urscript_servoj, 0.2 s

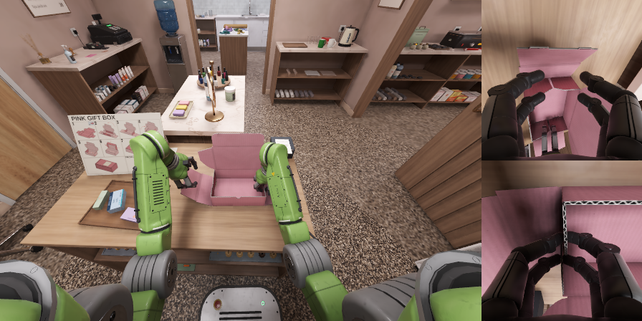R joints -11 -13 70 61 125 139 47, 529 -116 45, 18 0 -98, -1 100 0, 0, tips 18 -2 144, 18 12 146, -18 7 143, -18 -7 144. L joints 5 -23 86 70 133 145 -55, 518 194 146, 35 -15 -92, 94 7 35, 48, tips 18 32 146, 18 -32 147, -18 -33 147, -18 33 147. Torso joints 616. Base. Camera 112 -1 663, 69 -1 -73, -2 -100 0
servoj([-0.1986, -0.2194, 1.2264, 1.0622, 2.1820, 2.4193, 0.8255]) # right
rq_move(255) # right
set_thumb([0.018, -0.002, 0.144]) # right
set_index([0.018, 0.012, 0.146]) # right
set_middle([-0.018, 0.007, 0.143]) # right
set_ring([-0.018, -0.007, 0.144]) # right
servoj([0.0946, -0.4080, 1.4949, 1.2153, 2.3271, 2.5323, -0.9541]) # left
rq_move(157) # left
set_thumb([0.018, 0.032, 0.146]) # left
set_index([0.018, -0.032, 0.147]) # left
set_middle([-0.018, -0.033, 0.147]) # left
set_ring([-0.018, 0.033, 0.147]) # left
set_torso([0.616])
set_base([0.000, 0.000, 0.0000])

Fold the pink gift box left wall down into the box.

servoj([-0.1981, -0.2159, 1.2155, 1.0610, 2.1861, 2.4115, 0.8312]) # right
set_thumb([0.018, 0.007, 0.139]) # right
set_index([0.018, 0.003, 0.142]) # right
set_middle([-0.018, -0.006, 0.137]) # right
set_ring([-0.018, 0.006, 0.137]) # right
servoj([0.1805, -0.3697, 1.4706, 1.1701, 2.4258, 2.4845, -1.3713]) # left
set_torso([0.617])
set_base([0.000, 0.000, 0.0001])
